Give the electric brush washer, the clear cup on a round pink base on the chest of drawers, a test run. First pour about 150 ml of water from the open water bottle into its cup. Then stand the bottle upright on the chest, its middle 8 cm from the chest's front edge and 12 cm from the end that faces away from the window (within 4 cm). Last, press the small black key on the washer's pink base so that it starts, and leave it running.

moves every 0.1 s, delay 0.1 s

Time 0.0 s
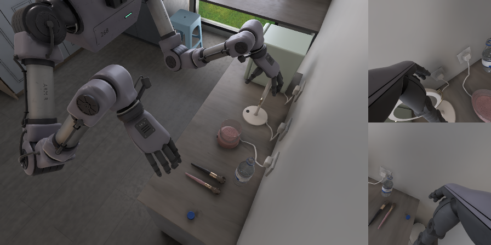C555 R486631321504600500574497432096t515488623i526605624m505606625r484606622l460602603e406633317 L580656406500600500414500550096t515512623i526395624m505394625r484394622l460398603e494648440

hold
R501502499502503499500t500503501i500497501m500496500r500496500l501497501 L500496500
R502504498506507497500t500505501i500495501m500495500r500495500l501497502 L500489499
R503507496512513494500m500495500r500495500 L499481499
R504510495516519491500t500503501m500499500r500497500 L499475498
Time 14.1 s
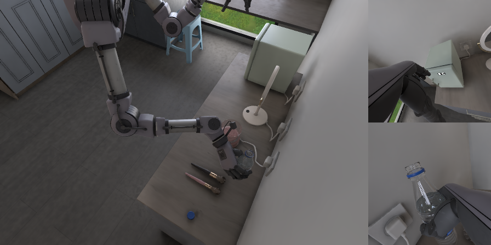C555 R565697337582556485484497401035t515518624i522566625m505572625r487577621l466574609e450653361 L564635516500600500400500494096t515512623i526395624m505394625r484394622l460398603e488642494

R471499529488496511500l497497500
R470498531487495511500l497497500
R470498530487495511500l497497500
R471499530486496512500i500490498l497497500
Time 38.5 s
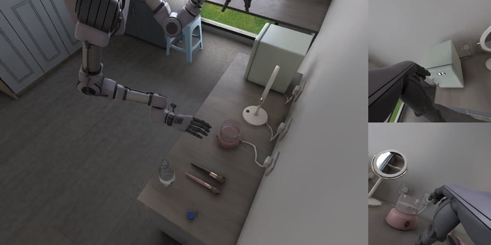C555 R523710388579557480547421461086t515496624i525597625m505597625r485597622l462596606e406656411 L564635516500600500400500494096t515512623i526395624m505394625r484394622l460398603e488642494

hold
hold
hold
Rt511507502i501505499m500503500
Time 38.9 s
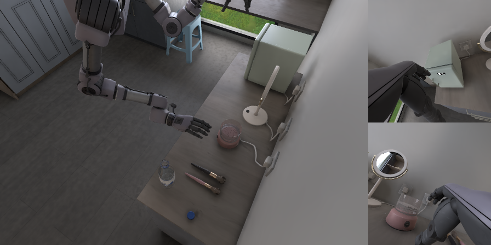C555 R523710388580557480547421461086t515496624i525597625m505597625r485597622l462596606e406656411 L564635516500600500400500494096t515512623i526395624m505394625r484394622l460398603e488642494

Rt541530498i502515495m500515500r499507499l500502499
Rt557558482i504534483m500535493r498522494l499505497
Rt544578462i504534479m500544484r497531489l496518488
Rt502580453i503528478m500534483r497531484l495523482
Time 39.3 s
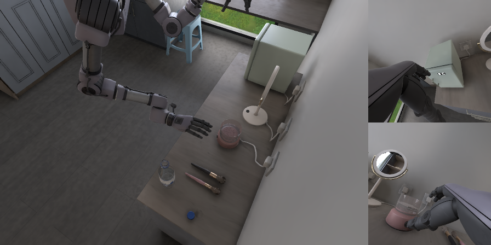C555 R523710388580557480547421461077t555522622i527614619m505614625r484606621l461597606e406656411 L564635516500600500400500494096t515512623i526395624m505394625r484394622l460398603e488642494

Rt484553467m500521484r497526481l496517486
Rm500508493r499510492
Rt490506498i499495506m500499501r500503497l499504496
Rt496491507i497471523m500469518r502481513l500498501
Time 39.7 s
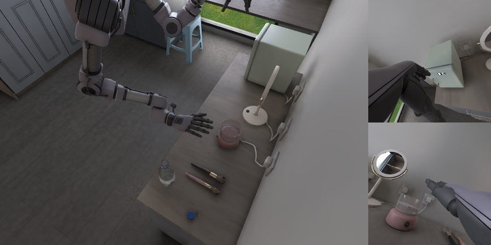C555 R523710388580557480547421461031t561601576i530642598m505651605r480641601l456619589e406656411 L564635516500600500400500494096t515512623i526395624m505394625r484394622l460398603e488642494

Rt492476512i493438530m500417511r506438516l507468516
Rt482462511i492418519m500404476r508407486l515429505
Rt469455500i493432503m500430454r506424452l515425474
Rt472464494i497463496m500474459r502463450l509452457
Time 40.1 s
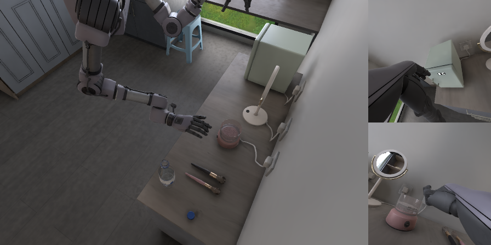C555 R523710388580557480547421461000t550581587i524584629m505570616r486577617l464585604e406656411 L564635516500600500400500494096t515512623i526395624m505394625r484394622l460398603e488642494

Rt483480494
Rt492492496i500502501m500499494r500500492l500499488
Rt492496494i501506502m500500498l500500496
Rt492496496i501508503
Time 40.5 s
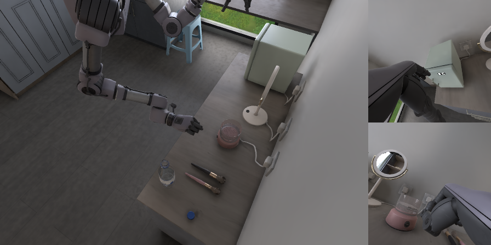C555 R523710388580557480547421461000t531549586i520537620m505544576r489540567l473537562e406656411 L564635516500600500400500494096t515512623i526395624m505394625r484394622l460398603e488642494

Rt493496494m500500499l500500499
Rt493495495i501513506
Rt493493494i501514507
Rt494494495i501515507
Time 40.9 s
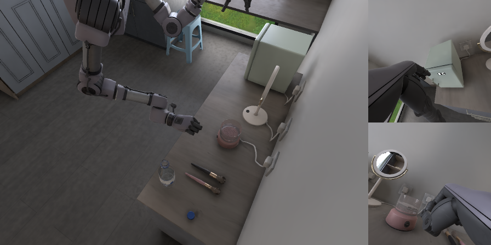C555 R523710388580557480547421461000t531549586i519530616m505544574r489540566l473537560e406656411 L564635516500600500400500494096t515512623i526395624m505394625r484394622l460398603e488642494

Rt494494493
Rt494493495
Ri501516509
Rt495493494i501519510
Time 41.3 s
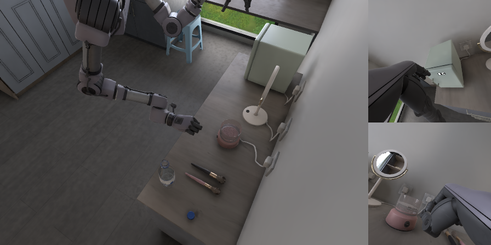C555 R523710388580557480547421461000t531547586i519527613m505544574r489540566l473537560e406656411 L564635516500600500400500494096t515512623i526395624m505394625r484394622l460398603e488642494

Rt495492495
hold
Rt495492495i501518510
Ri502520511
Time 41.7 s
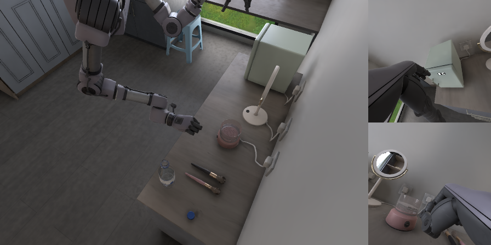C555 R523710388580557480547421461000t531546585i519527613m505544574r489540566l473537560e406656411 L564635516500600500400500494096t515512623i526395624m505394625r484394622l460398603e488642494

Rt498498498i501508504
Rt498499499
Rt498500499i500501500
Rt497500499i500499500
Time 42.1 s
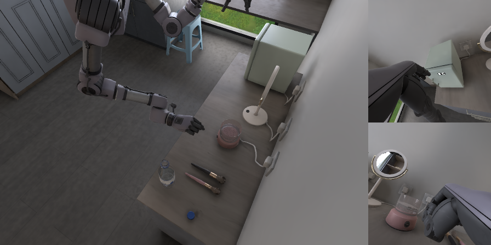C555 R523710388580557480547421461000t526541581i520547624m505544574r489540566l473537560e406656411 L564635516500600500400500494096t515512623i526395624m505394625r484394622l460398603e488642494

Rt498501499
Rt498501499
R501501500i500499500
R504505500t499501499
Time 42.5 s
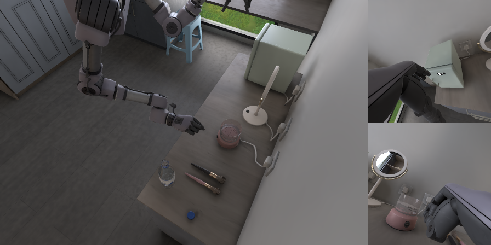C555 R523710388580557480547421461000t523542581i520547624m505544574r489540566l473537560e406656411 L564635516500600500400500494096t515512623i526395624m505394625r484394622l460398603e488642494

R509511499t499501499i500501500
R516520499
R522526499
R524525499t499501500
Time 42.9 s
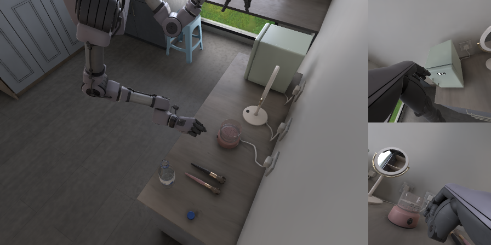C555 R527714388580557480547421461000t522543581i520547624m505544574r489540566l473537560e412658411 L564635516500600500400500494096t515512623i526395624m505394625r484394622l460398603e488642494

R522520498
R518514498
R515508499
R509503500
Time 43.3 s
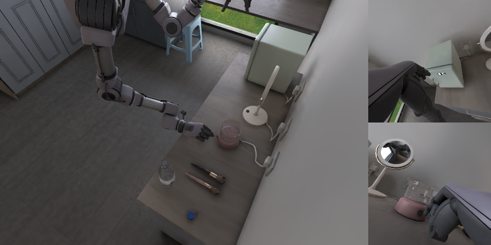C555 R536723388580557480547421461000t521544581i520548624m505544574r489540566l473537560e426662409 L564635516500600500400500494096t515512623i526395624m505394625r484394622l460398603e488642494

hold
Ri500503502
Ri500499500
Ri500502501
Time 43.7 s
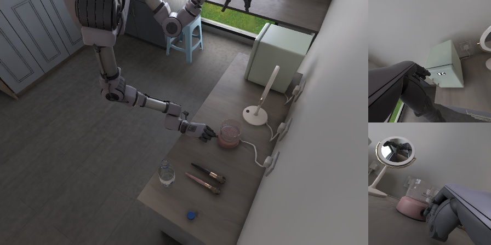C555 R538724388580557480547421461000t521544581i520548624m505544574r489540566l473537560e428663409 L564635516500600500400500494096t515512623i526395624m505394625r484394622l460398603e488642494

Ri500499500
Ri500498500
hold
R501500499i500499500
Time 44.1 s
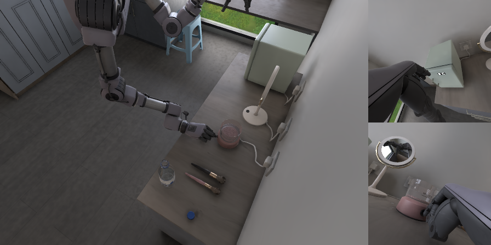C555 R538724388580557480547421461000t521544581i520547625m505544574r489540566l473537560e428663409 L564635516500600500400500494096t515512623i526395624m505394625r484394622l460398603e488642494

R503500499i500501501
R504500500
R505500500
R506500500i500503501
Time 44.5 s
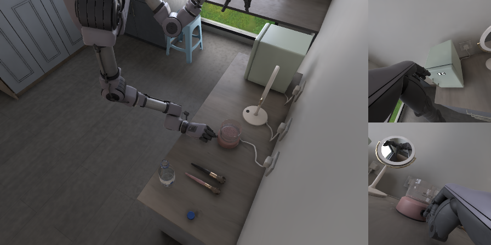C555 R539724387580557480547421461000t521544581i520545624m505544574r489540566l473537560e429663409 L564635516500600500400500494096t515512623i526395624m505394625r484394622l460398603e488642494

R500500500
hold
Ri500505502
hold
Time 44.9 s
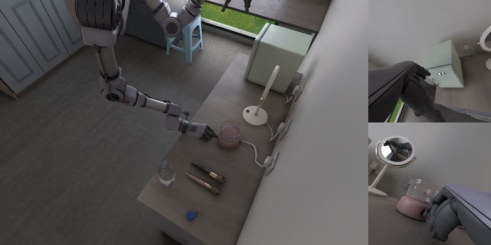C555 R539724387579557480547421461000t521544581i520544623m505544574r489540566l473537560e429663409 L564635516500600500400500494096t515512623i526395624m505394625r484394622l460398603e488643494

Ri500504502
hold
Ri500505502
R496499500
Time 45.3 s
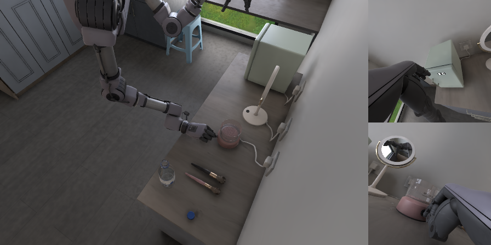C555 R539724387579557480547421461000t521544581i520545624m505544574r489540566l473537560e429663409 L564635516500600500400500494096t515512623i526395624m505394625r484394622l460398603e488642494

R489498501
R479492502i500505501
R470485502i500499500
R467476502i500498499
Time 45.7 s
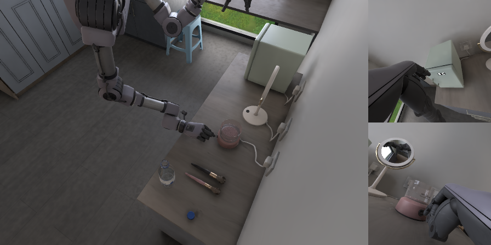C555 R535722388580557480547421461000t521544581i521549625m505544574r489540566l473537560e423662410 L564635516500600500400500494096t515512623i526395624m505394625r484394622l460398603e488642494

R470471502
R479474502
R487482501i500499500
R495491500i500500501
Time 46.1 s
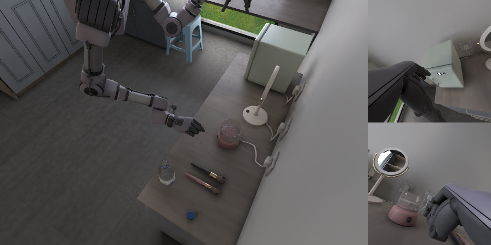C555 R522712389579558480547421461000t521544581i520547624m505544574r489540566l473537560e407656411 L564635516500600500400500494096t515512623i526395624m505394625r484394622l460398603e488642494

Ri500499500
Ri500499500
Ri500501500
Ri500501500
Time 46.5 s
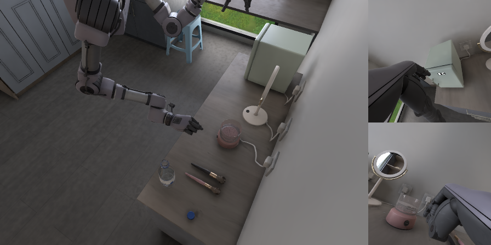C555 R521709389579557480547421461000t521544581i520546624m505544574r489540566l473537560e405655412 L564635516500600500400500494096t515512623i526395624m505394625r484394622l460398603e488642494

hold
hold
Ri500502501
hold
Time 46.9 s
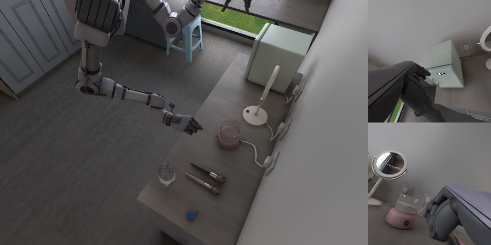C555 R521710389580557480547421461000t521544580i520545624m505544574r489540566l473537560e405655412 L564635516500600500400500494096t515512623i526395624m505394625r484394622l460398603e488642494

hold
hold
hold
hold
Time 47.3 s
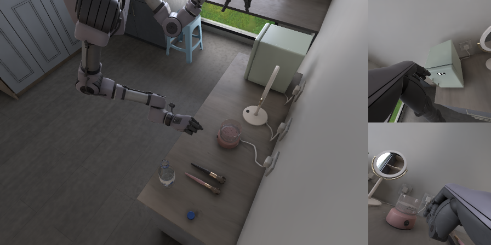C555 R521710389580557480547421461000t521544581i520547625m505544574r489540566l473537560e405655412 L564635516500600500400500494096t515512623i526395624m505394625r484394622l460398603e488642494

hold
hold
hold
hold
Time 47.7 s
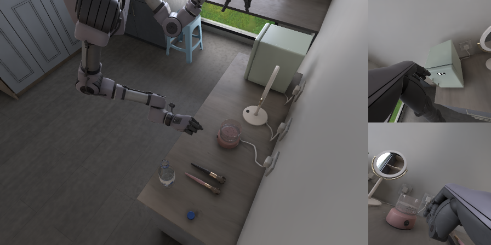C555 R521710389580557480547421461000t521544581i520547625m505544574r489540566l473537560e405655412 L564635516500600500400500494096t515512623i526395624m505394625r484394622l460398603e488642494

hold
hold
hold
hold
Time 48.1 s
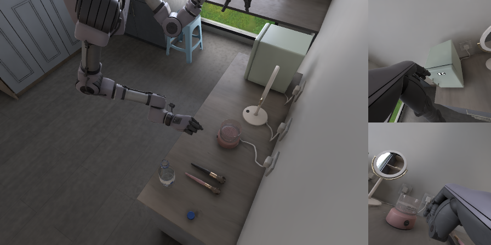C555 R521710389580557480547421461000t521544581i520547625m505544574r489540566l473537560e405655412 L564635516500600500400500494096t515512623i526395624m505394625r484394622l460398603e488642494

hold
hold
hold
Rt500500502i500503501m500500501
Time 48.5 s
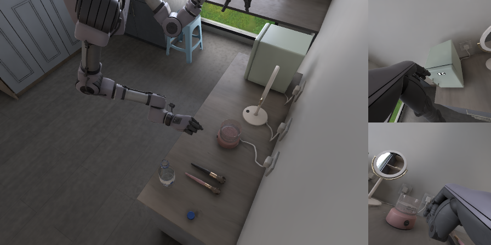C555 R521710389580557480547421461000t521544581i520547625m505544574r489540566l473537560e405655412 L564635516500600500400500494096t515512623i526395624m505394625r484394622l460398603e488642494

Rt499498517i502517504m500501511r500499505l500500501
Rt497481538i503532505m500511532r500500524l501498514
Rt495458541i505550500m500539547r499527550l499510538
Rt496448524m500559537r496554550l492543546
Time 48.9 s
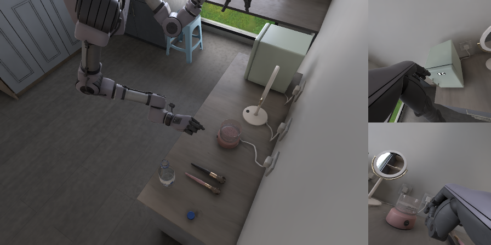C555 R521710389580557480547421461000t520541599i522561628m505544588r489538574l473536563e405655412 L564635516500600500400500494096t515512623i526395624m505394625r484394622l460398603e488642494

Rt498464506m500551517r495563529l487563528
Rt499482498i501511497m500525503l490549507
Rt499492498m500509499r498519498l494526494
Rm500503500l498509496
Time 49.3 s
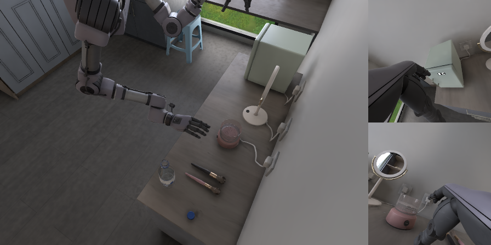C555 R521710389580557480547421461095t516492624i526602626m505603625r484600623l462592607e405655412 L564635516500600500400500494096t515512623i526395624m505394625r484394622l460398603e488642494

Rl499505497
Rt500499500
hold
Rl500501500
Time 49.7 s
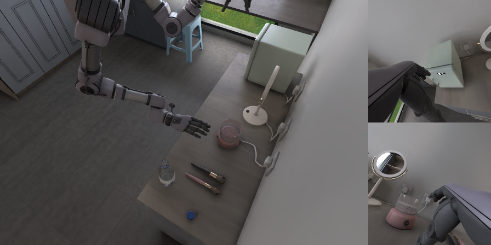C555 R521710389580557480547421461096t515487623i526605624m505606625r484606622l460601603e405655412 L564635516500600500400500494096t515512623i526395624m505394625r484394622l460398603e488642494

hold
hold
hold
hold
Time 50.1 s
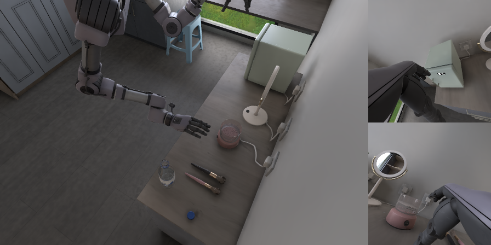C555 R521710389580557480547421461096t515487623i526605624m505606625r484606622l460602603e405655412 L564635516500600500400500494096t515512623i526395624m505394625r484394622l460398603e488642494

hold
hold
hold
hold
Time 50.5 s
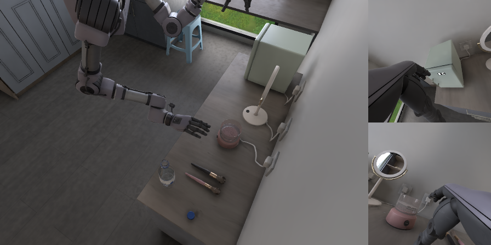C555 R521710389580557480547421461096t515487623i526605624m505606625r484606622l460602603e405655412 L564635516500600500400500494096t515512623i526395624m505394625r484394622l460398603e488642494

hold
hold
hold
hold
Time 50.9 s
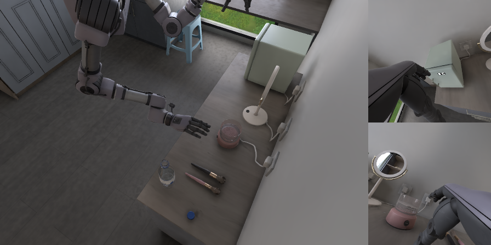C555 R521710389580557480547421461096t515487623i526605624m505606625r484606622l460602603e405655412 L564635516500600500400500494096t515512623i526395624m505394625r484394622l460398603e488642494

hold
hold
hold
hold
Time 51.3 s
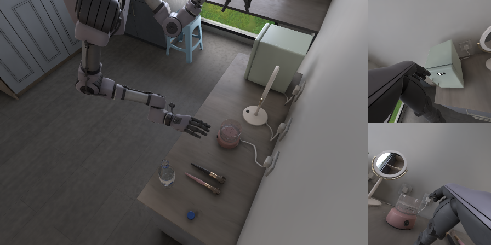C555 R521710389580557480547421461096t515487623i526605624m505606625r484606622l460602603e405655412 L564635516500600500400500494096t515512623i526395624m505394625r484394622l460398603e488642494

hold
hold
hold
hold
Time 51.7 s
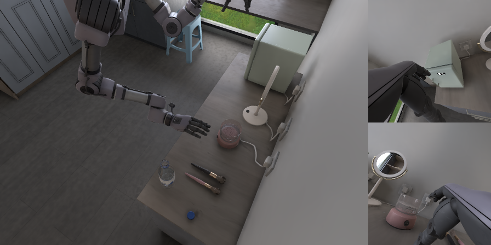C555 R521710389580557480547421461096t515487623i526605624m505606625r484606622l460602603e405655412 L564635516500600500400500494096t515512623i526395624m505394625r484394622l460398603e488642494

hold
hold
hold
hold
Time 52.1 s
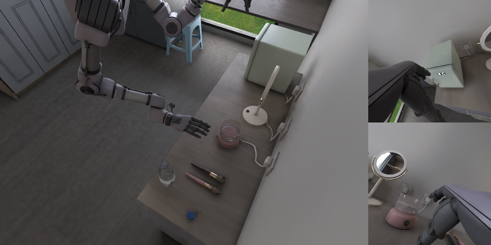C555 R521710389580557480547421461096t515487623i526605624m505606625r484606622l460602603e405655412 L564635516500600500400500494096t515512623i526395624m505394625r484394622l460398603e488642494

hold
hold
hold
hold
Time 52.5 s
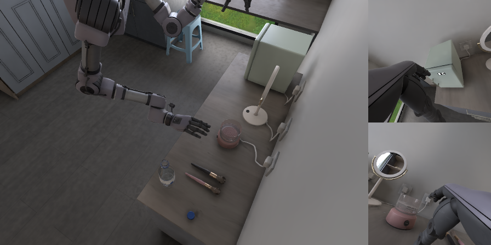C555 R521710389580557480547421461096t515487623i526605624m505606625r484606622l460602603e405655412 L564635516500600500400500494096t515512623i526395624m505394625r484394622l460398603e488642494

hold
hold
hold
hold
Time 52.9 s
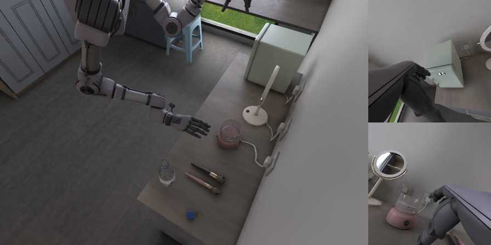C555 R521710389580557480547421461096t515487623i526605624m505606625r484606622l460602603e405655412 L564635516500600500400500494096t515512623i526395624m505394625r484394622l460398603e488642494

hold
hold
hold
hold
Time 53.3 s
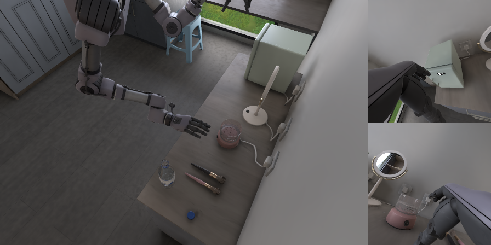C555 R521710389580557480547421461096t515487623i526605624m505606625r484606622l460602603e405655412 L564635516500600500400500494096t515512623i526395624m505394625r484394622l460398603e488642494

hold
hold
hold
hold
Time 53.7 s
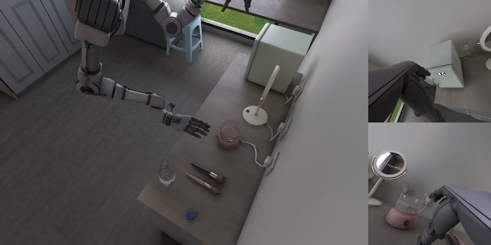C555 R521710389580557480547421461096t515487623i526605624m505606625r484606622l460602603e405655412 L564635516500600500400500494096t515512623i526395624m505394625r484394622l460398603e488642494

done
